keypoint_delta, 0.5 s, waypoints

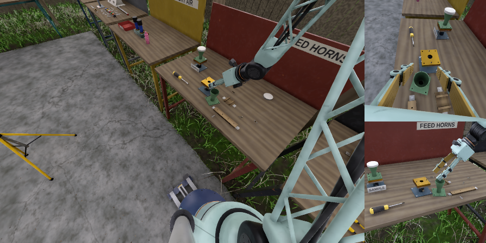R 238 560 678, -27 76 59, 91 0 42, 84. Camera 710, 0 84 55, 100 0 0

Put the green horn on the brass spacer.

R500483442518511504527511481
